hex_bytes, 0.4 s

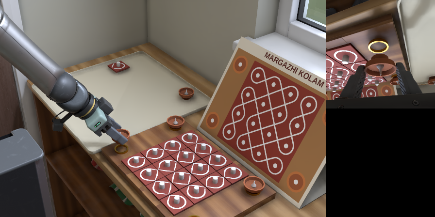R -121 772 1023, 57 79 21, -34 0 94, 50. Camera 851, 0 56 83, 100 0 0

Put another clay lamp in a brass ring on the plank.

8327F78338008008009EB
